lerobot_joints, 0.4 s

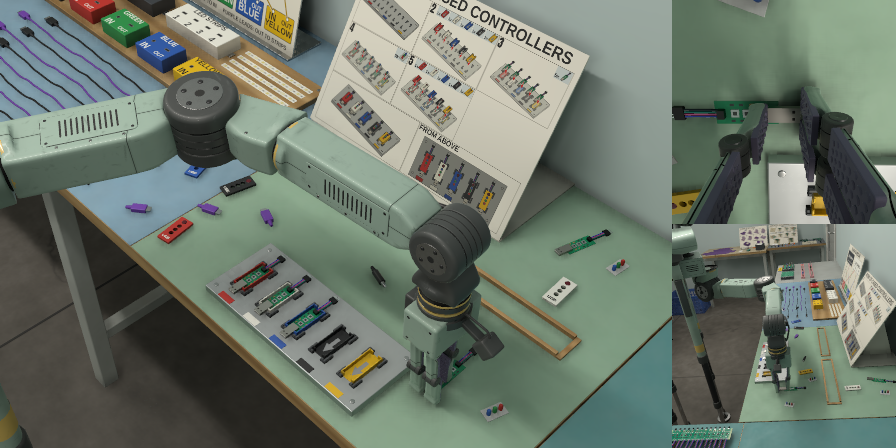R joints 46 95 95 63 83 88 4, 367 -635 21, 0 0 -100, -92 39 0, 24. Torso joints 605. Base. Camera -364 -806 1006, 66 28 -69, 39 -92 0
{"j1.pos": 46.0, "j2.pos": 95.3, "j3.pos": 94.7, "j4.pos": 63.3, "j5.pos": 83.4, "j6.pos": 88.2, "j7.pos": 3.7, "grip.pos": 20, "t1.pos": 604.8, "forward.pos": 0.0, "left.pos": 0.0, "turn_left.pos": 0.0}

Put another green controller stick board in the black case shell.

{"j1.pos": 46.0, "j2.pos": 95.8, "j3.pos": 94.4, "j4.pos": 63.4, "j5.pos": 83.1, "j6.pos": 88.6, "j7.pos": 3.6, "grip.pos": 17, "t1.pos": 604.8, "forward.pos": -0.1, "left.pos": 0.2, "turn_left.pos": 0.0}
